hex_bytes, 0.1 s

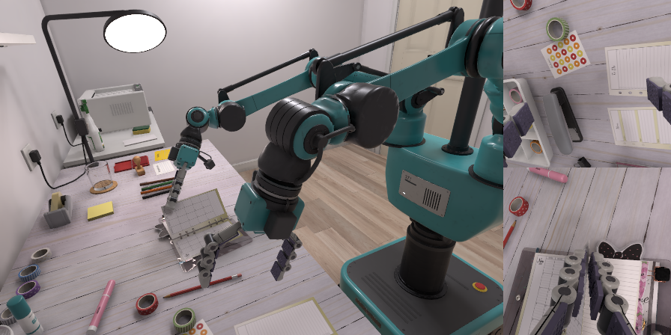R -258 409 661, -30 72 -62, -44 47 76, 5. L -44 352 325, -37 93 -7, 85 37 37, 116. Camera 499, -3 43 90, 100 8 0

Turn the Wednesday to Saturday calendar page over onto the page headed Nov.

7FB7B28037AE8027C5EF67FF800800800800800000
